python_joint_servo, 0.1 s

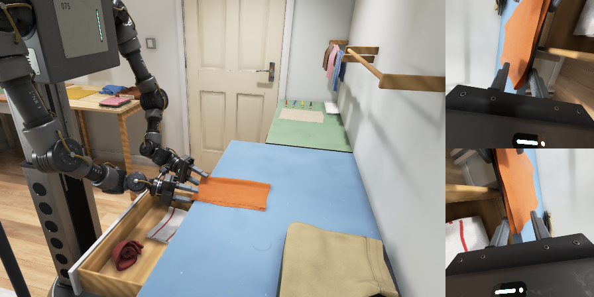R joints 13 3 -85 51 56 -8 -43, 479 -16 806, 93 24 -27, 28 -1 96, 42. L joints 18 14 -98 58 61 -16 -34, 482 98 805, 93 -24 -27, -27 2 -96, 40. Torso joints 927. Base. Camera 786 -847 1410, -21 88 -42, 97 23 0
right.servo_j([0.229, 0.044, -1.483, 0.892, 0.978, -0.147, -0.747])
right.gripper.move(0.042)
left.servo_j([0.323, 0.241, -1.716, 1.012, 1.069, -0.278, -0.602])
left.gripper.move(0.040)
torso.move(0.927)
base.move(0.000, 0.000, 0.000)

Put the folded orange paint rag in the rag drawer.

right.servo_j([0.232, 0.044, -1.480, 0.887, 0.973, -0.146, -0.744])
left.servo_j([0.325, 0.242, -1.713, 1.012, 1.065, -0.279, -0.600])
